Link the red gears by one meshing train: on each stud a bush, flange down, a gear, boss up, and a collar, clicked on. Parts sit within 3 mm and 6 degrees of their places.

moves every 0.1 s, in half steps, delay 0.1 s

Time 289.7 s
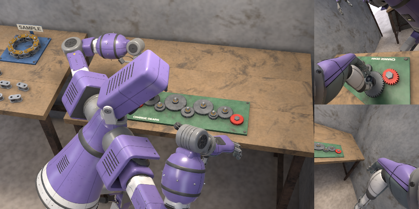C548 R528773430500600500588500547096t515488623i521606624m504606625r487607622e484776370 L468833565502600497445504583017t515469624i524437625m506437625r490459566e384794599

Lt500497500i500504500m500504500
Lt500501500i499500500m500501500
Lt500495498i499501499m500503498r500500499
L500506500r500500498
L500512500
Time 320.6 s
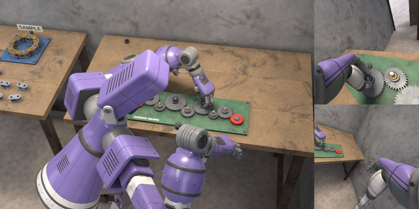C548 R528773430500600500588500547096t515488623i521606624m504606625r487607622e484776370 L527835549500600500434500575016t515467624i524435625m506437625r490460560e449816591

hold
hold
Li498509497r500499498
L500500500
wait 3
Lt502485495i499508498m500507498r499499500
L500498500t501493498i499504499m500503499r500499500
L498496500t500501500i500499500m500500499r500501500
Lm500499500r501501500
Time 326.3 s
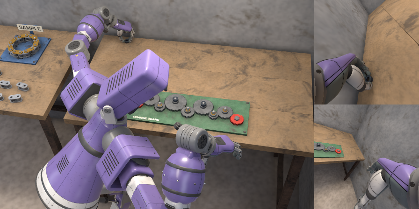C548 R528773430500600500588500547096t515488623i521606624m504606625r487607622e485776370 L434845677498599512402500479018t515471625i524437626m506437626r490460566e387799600

Lt501491497i499505498m500503498r500499498
Lt502484495i498506497m500506497r500500497
L500498500t502484495i498507498m500507497
L500490500t502484495i499509498m500508497r500500497
L500476500r500500497
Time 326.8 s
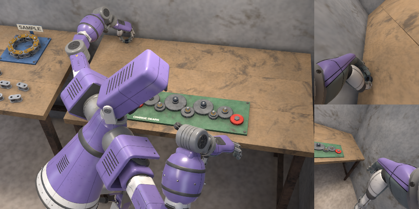C548 R528773430500600500588500547096t515488623i521606624m504606625r487607622e485776370 L434845677498599512402500480017t515469624i523438625m506437625r490460563e387799600

L500460500i499509497
L507446493500502500500m499508497r500499497
L518438478500506500500
L540442454500514500500
L557456428500520500500t501484495r500499497
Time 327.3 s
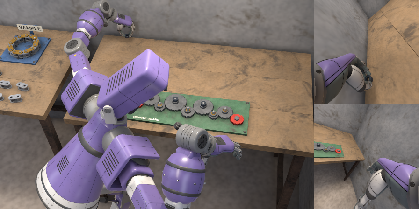C548 R528773430500600500588500547096t515488623i521606624m504606625r487607622e485776370 L436833674498599512401500483016t515469624i524439625m506438625r490459559e387797600

L571478413498522500500
L574494408498524500500
L576500408498526498500
L574502408500526498500
L574500410500524498500
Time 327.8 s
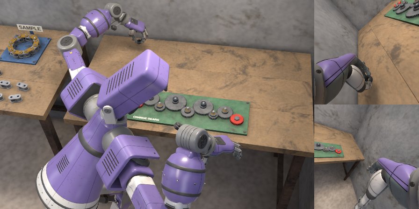C548 R528773430500600500588500547096t515488623i521606624m504606625r487607622e485776370 L455829652500599513400500504016t515469624i524439625m506438625r490458556e380790598

L576500410498524500500
L576500410498526500500
L576500408500526498500e533530514
L576500408500526498500e539526513
L576498408500524498500
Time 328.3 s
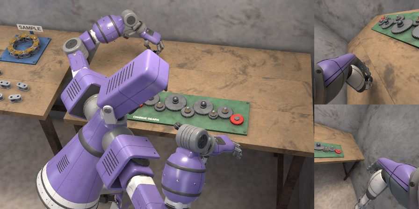C548 R528773430500600500588500547096t515488623i521606624m504606625r487607622e485776370 L474829629503599512403500526016t515469624i524439625m506438625r490458556e385796600

L576500408498524500500
L576500408498526500500
L576500408498526500500
L574500410500524498500
L576500408500524498500
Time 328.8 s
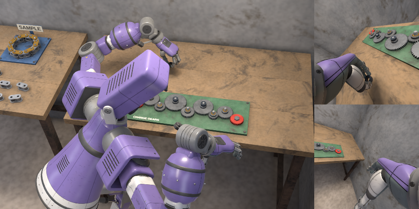C548 R528773430500600500588500547096t515488623i521606624m504606625r487607622e484776370 L494829606505599511411500546016t515469624i524439625m506438625r490458556e402805603

L574500408500524500500
L574500408500526500500
L574500410500524498500e593512484
L576500410500524498500e594506480
L576500408500524500500
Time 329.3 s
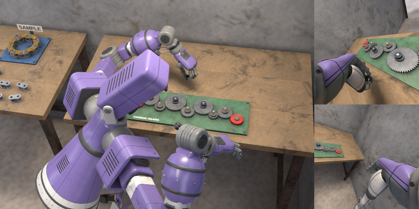C548 R528773430500600500588500547096t515488623i521606624m504606625r487607622e484776370 L514829583508599510423500564016t515469624i524439625m506438625r490458556e425811601

L576500408500526500500
L574498408500526498500
L574500408500524498500
L574500410500524500500
L576500410500524500500
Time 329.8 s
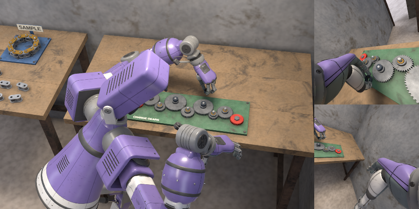C548 R528773430500600500588500547096t515488623i521606624m504606625r487607622e484776370 L533829559510599508439500579016t515469624i524439625m506438625r490458556e449812592

L574502410500524498500
L563506423500520498500
L549506440500516498500
L528508468500510500500e525488473
L512508488
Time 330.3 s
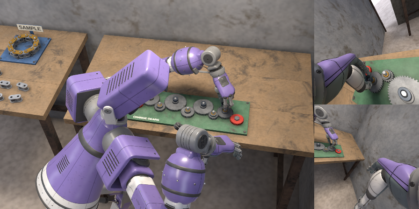C548 R528773430500600500588500547096t515488623i521606624m504606625r487607622e484776370 L549830540511599505455500589016t515469624i524439625m506438625r490458556e469809577

L502506498
hold
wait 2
Lt503484495r500499500
hold
hold
